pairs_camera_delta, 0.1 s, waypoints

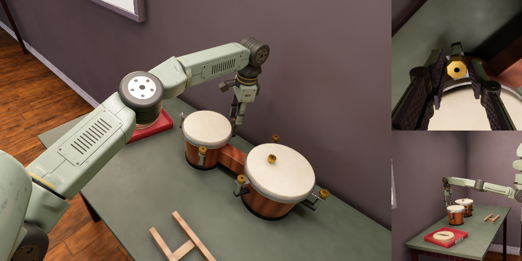R 152 -51 839, -6 73 68, 11 68 -73, 30. Base. Camera 697, 7 -73 -68

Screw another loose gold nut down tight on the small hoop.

position x=+0 y=+0 z=-1 rotation rx=-0.4 ry=+6.2 rz=+5.9 grip=-10 | base forward=+0 left=+0 turn_left=+0.0
